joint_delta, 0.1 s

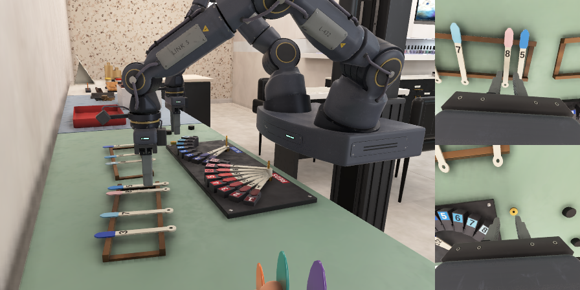R joints 14 36 -3 111 -34 32 14, 416 -299 56, 0 1 -100, -2 -100 -1, 34. L joints -1 64 13 70 -40 57 22, 586 107 47, 0 0 -100, -18 -98 0, 24. Torso joints 533. Base. Camera 701 832 330, -35 -90 -27, -93 36 1

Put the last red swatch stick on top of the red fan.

R520525493481487484478500 B500500500
